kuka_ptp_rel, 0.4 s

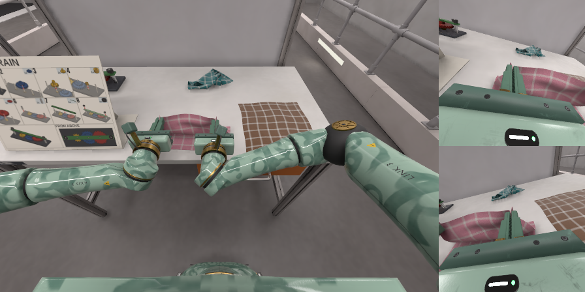R joints 80 8 -110 103 29 -124 150, 547 14 947, 99 -1 -12, -1 -100 1, 2. L joints 62 50 -90 120 -7 -87 127, 560 203 945, 99 1 -11, 1 -100 2, 2. Torso joints 297. Base. Head 0 52. Camera 158 0 1325, 62 0 -79, 0 -100 0

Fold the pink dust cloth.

R: PTP_REL {A1 -4.22, A2 0.15, A3 1.12, A4 -0.49, A5 -4.54, A6 -1.00, A7 -1.09}
L: PTP_REL {A1 -2.13, A2 0.01, A3 -1.03, A4 -0.24, A5 -3.51, A6 -1.18, A7 2.26}
L: GRIP(0.0)
